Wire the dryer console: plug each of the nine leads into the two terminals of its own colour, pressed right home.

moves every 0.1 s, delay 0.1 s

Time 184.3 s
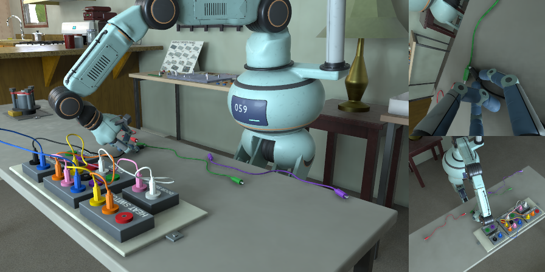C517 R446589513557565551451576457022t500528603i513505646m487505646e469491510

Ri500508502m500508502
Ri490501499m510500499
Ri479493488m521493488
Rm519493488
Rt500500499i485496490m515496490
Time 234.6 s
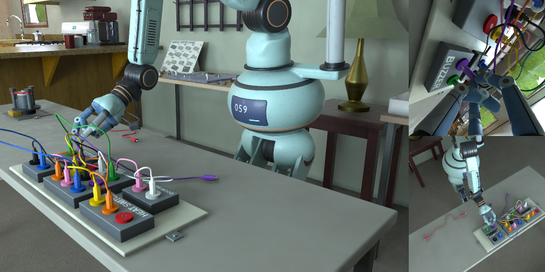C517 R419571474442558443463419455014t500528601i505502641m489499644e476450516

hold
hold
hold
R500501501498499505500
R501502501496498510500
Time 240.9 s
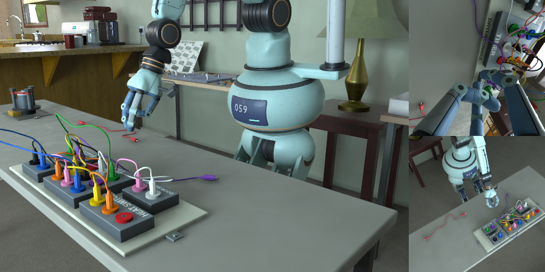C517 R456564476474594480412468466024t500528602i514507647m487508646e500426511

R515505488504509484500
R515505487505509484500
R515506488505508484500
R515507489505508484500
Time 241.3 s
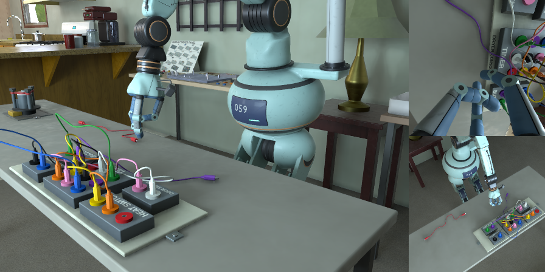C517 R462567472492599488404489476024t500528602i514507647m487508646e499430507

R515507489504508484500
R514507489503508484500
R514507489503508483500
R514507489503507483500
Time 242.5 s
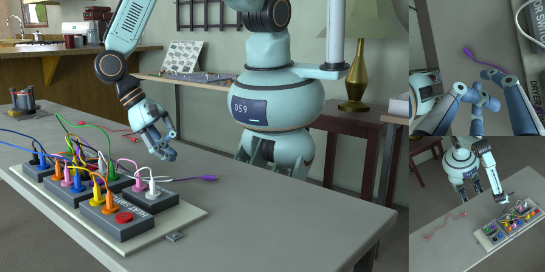C517 R484577459565576493424565506024t500528602i514507647m487508646e484461497

R512513496500502486500
R511513498500501490500
R506508500500501495500
R502503500
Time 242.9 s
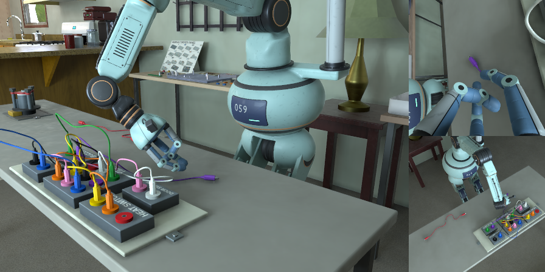C517 R488582457575565492435576507024t500528602i514507647m487508646e481472496

hold
hold
R513503499500504500500
R525507498500507500500
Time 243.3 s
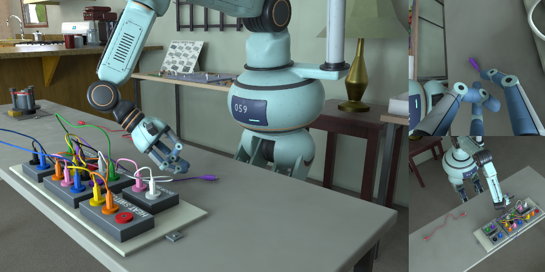C517 R492583457575565488436576510024t500528602i514507647m487508646e482471496

R525509498
R518509498
R510508499
R504507499
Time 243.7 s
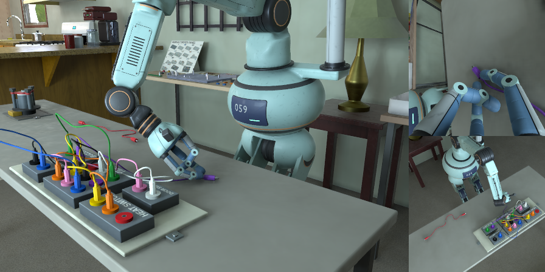C517 R499587456575565487436576511024t500528602i514507647m487508646e484470493

R500506499
R499506500
hold
Ri499502500
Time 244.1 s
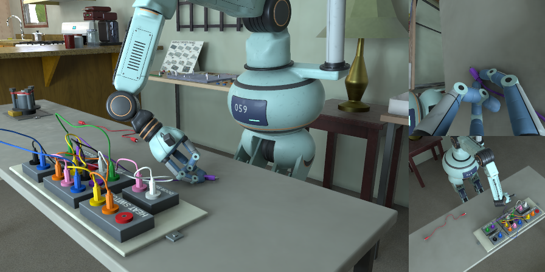C517 R498588456575565487436576511022t500528602i514505647m487506646e483472493

Ri499505500m499504501
Ri498507500m499505502
Ri489500498m509499499
Ri479492487m519492489
Ri480491487m518492489
Ri481491486
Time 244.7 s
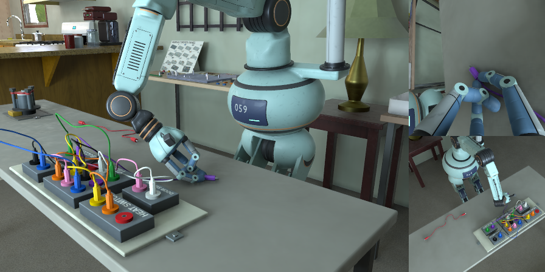C517 R498589456575565487436576511015t500528602i508504644m491503645e483472493

Ri480494486
Ri479496486
Ri480497487
hold
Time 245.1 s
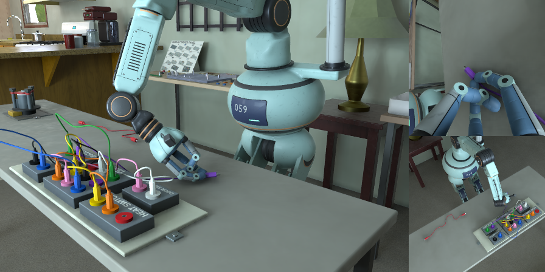C517 R498589456575565487436576511014t500528602i506500642m490500644e483472493

hold
hold
R499486500498500504500
R498472499496500509500
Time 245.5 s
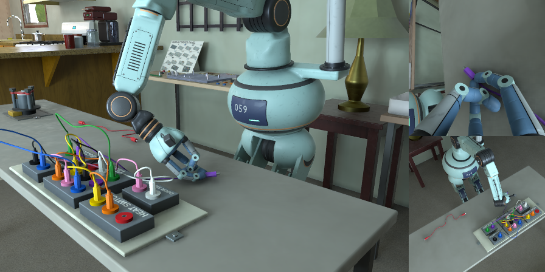C517 R498588456574566486435576511014t500528602i506500642m489500644e484469494

R498467499494499513500
R498468499493498516500
R496469499494498517500
R494470498494498517500
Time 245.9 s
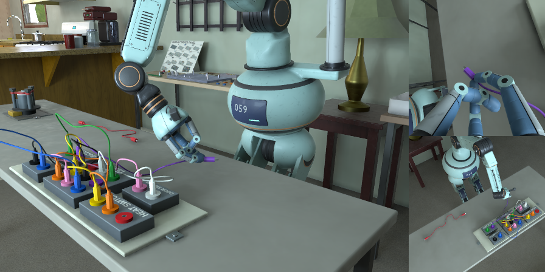C517 R497575455559578481421561504014t500528602i506500642m489500644e492447498

R492472497494498517500
R489474496494498518500
R486475494494498518500
R485477493494498517500
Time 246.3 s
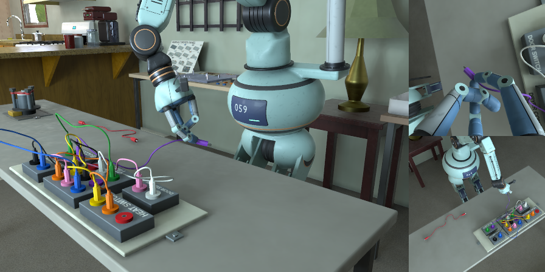C517 R492563454537589474407537497014t500528602i506500642m489500644e501431503

R482480493495498518500
R480483492495498518500
R478485491495497518500
R477487491496497518500
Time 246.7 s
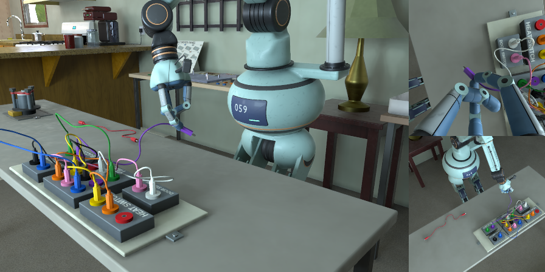C517 R483554450513594467401511492014t500528602i506500642m489500644e508423508

R476490490497498519500
R475492490497499519500
R475493490497498519500
R475495490498498519500
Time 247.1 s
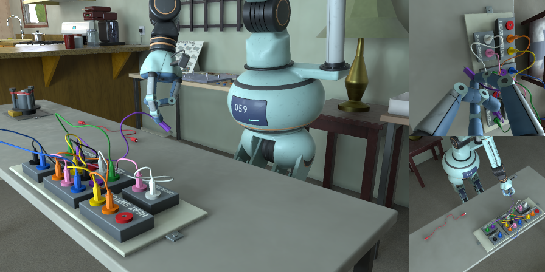C517 R472550446488592463402483488014t500528602i506500642m489500644e511421508

R475498489500499518500
R476499489501499518500
R477501489502499517500
R478504489503500516500
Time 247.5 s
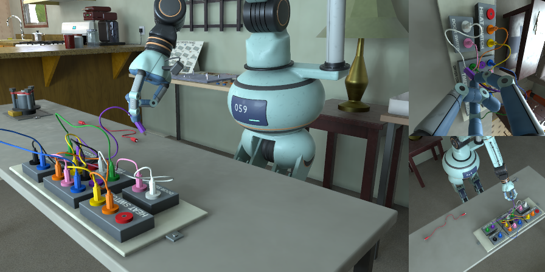C517 R459549441463585463412455486014t500528602i506500642m489500644e511424504

R479509489504500516500
R480512489504500516500
R481516489504500516500
R483519489504500515500
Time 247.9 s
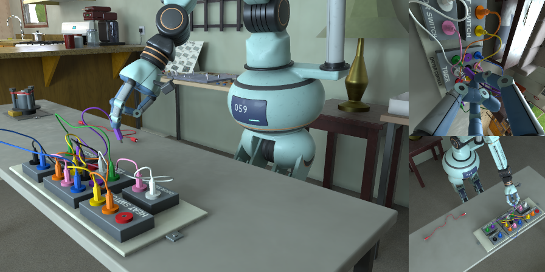C517 R450553437446578467423439483014t500528602i506500642m489500644e509432496

R484525489504501513500
R485529490503501510500
R487527492502500505500
R491521494501500502500
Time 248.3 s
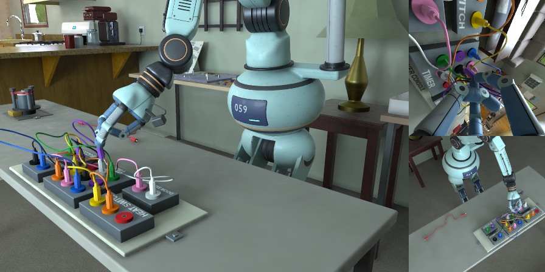C517 R443564433433569472434428479014t500528602i506500642m490500644e505446487

R495512497
R499504499
hold
hold
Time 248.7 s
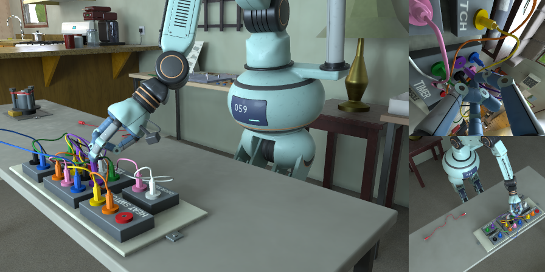C517 R441568432433569473434427479014t500528602i506500642m489500644e504449486

hold
R501505500500499503500
R501510500500498505500
R501510500500499504500
R500507500
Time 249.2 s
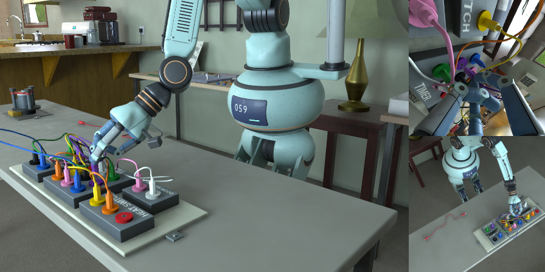C517 R441570432430566472438425478014t500528602i506500642m490500644e504452484

R500506500
R500505500
R501506501
R501506501
